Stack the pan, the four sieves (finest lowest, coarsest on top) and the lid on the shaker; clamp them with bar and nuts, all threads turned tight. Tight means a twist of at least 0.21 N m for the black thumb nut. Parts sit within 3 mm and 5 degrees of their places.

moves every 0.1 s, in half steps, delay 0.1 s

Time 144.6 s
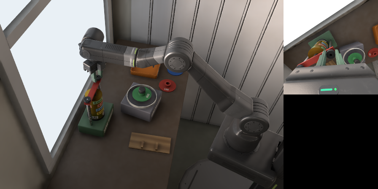C548 R456750495499600500577501564029e540678458

R504496499500612498500
R504496499500612500500
R505496497500614500500
R504496499500614500500
R502496499500612500500
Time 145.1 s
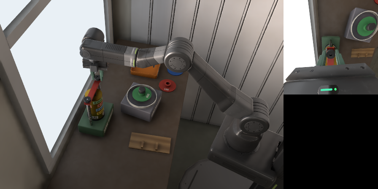C548 R456750495500600500594500466029e541678458

R502496499500612500500
R502496499500612500500
R502496499500614500500
R502496499500606500510
R502496499500566500500
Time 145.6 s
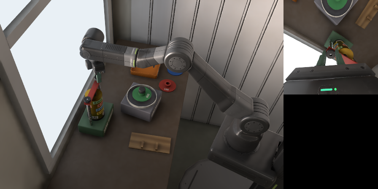C548 R456750495500600500520500402029e540678457

R502496499500526500500
hold
R502498500500492500500
R502500500500454500500
R502498500500412500500
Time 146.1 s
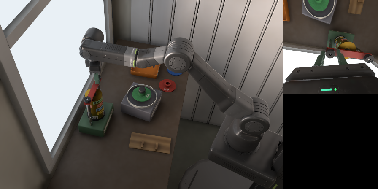C548 R456750494500600500506500400039e540678457

R504498501500390500500
R504498501498388500500
R504498501498388500500
R502498500500388500500
R502498500500386500500
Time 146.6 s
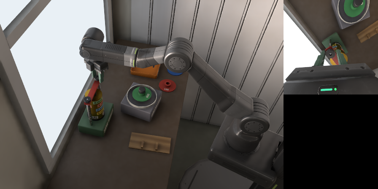C548 R456750494500600500586500450039e540678458

R502498499500386500500
R502500500500388500500
R502498500500388500500
R502498500500388500500
R504498501500388500500
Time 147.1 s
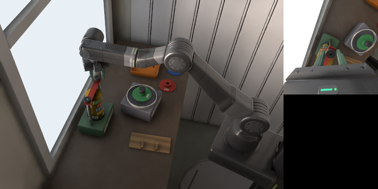C548 R456750494500600500587500549039e540679457

R504498501500388500500
R502498500500386500500
R502498499500386500500
R502498499500388500500
R502498500500388500500
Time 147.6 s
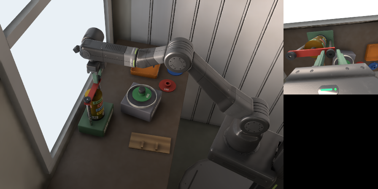C548 R456750494500600500513500599039e540678457

R502498500500388500500
R504498501500388500500
R504498501500388500500
R502498500500386500500
R502498500500386500500
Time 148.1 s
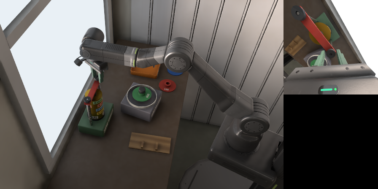C548 R456750495500600500422500563039e540678458

R502498499500388500500
R502498499500388500500
R502498500500388500500
R502500500500388500500
R504498501500388500500
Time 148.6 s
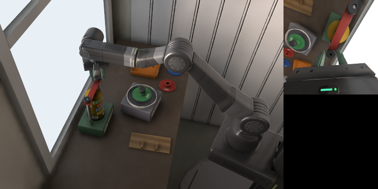C548 R456750494500600500410500456039e540679458

R504498501500394500500
R502498500500432502500
hold
R502498500500496500500
hold
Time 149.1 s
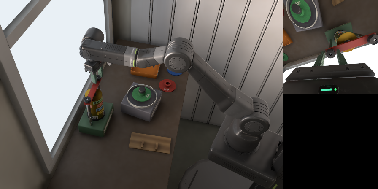C548 R456750494500600500452500412039e540679458

hold
R504498499500500500477
hold
hold
R502498500
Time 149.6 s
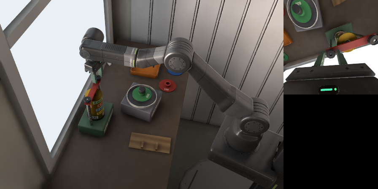C548 R456750494500600500452500412028e540678457

hold
hold
R502498500500508500500
R502498500500546500500
R502498500500588502500
R502498500500608502500
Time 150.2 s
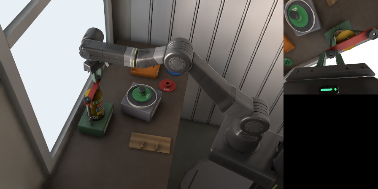C548 R456750494500600500427500432028e540678458

R502498500500612500500
R502498500500614500500
R504498501500614500500
R504498501500612500500
R504498501500612500500
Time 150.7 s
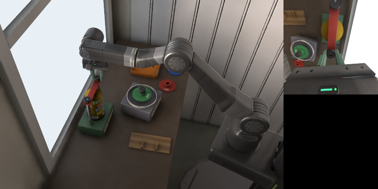C548 R456750494500600500404500528028e540679458

R504498501500612500500
R504498501500612500500
R504498501500614500500
R506498501500614500500
R506496501500612500500
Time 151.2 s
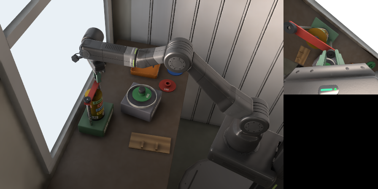C548 R455750494499600500475500597028e540678458

R506496501500612498500
R506496499500614498500
R506496499500614500500
R506496499500612500500
R506496499500612498500
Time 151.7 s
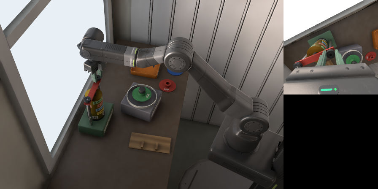C548 R456750495499600500570500572028e541678458

R504496499500612500500
R504496499500612500500
R504496499500614500500
R504496499500614500500
R504496499500612500500
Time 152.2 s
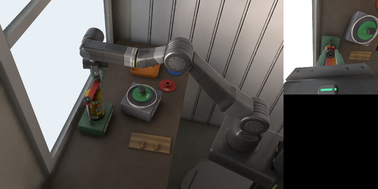C548 R456750495500600500597500476028e540678458

R502496499500612500500
R502496499500612500500
R502496499500612500500
R502496499500614500500
R502496499500606502510
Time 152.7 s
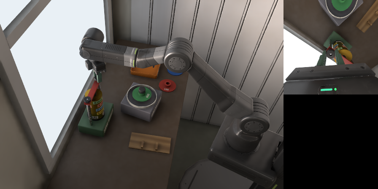C548 R456750495500600500530500405027e540679458

R502496499500566502500
R502496500500526500500
hold
hold
hold
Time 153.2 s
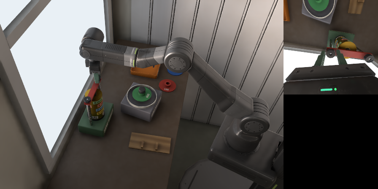C548 R456750494500600500500500400037e540678458

R502500500500492500500
R502498499500454500500
R502498499500412500500
R504498501500392500500
R504498501500388500500
R502498500500386500500
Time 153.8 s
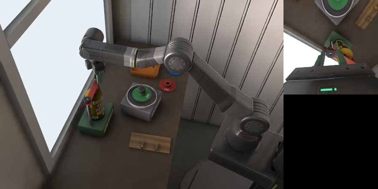C548 R456750494500600500551500414037e540678457

R502498500500386500500
R502498500498388500500
R504498501498388500500
R502498500500388500500
R502498499500388500500
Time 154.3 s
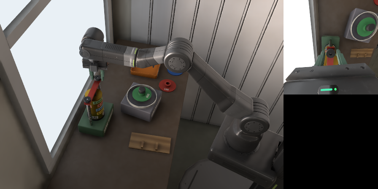C548 R456750495500600500600500499037e540679458

R502498499500386500500
R504500501500386500500
R504498501500388500500
R502498500500388500500
R502498500500388500500
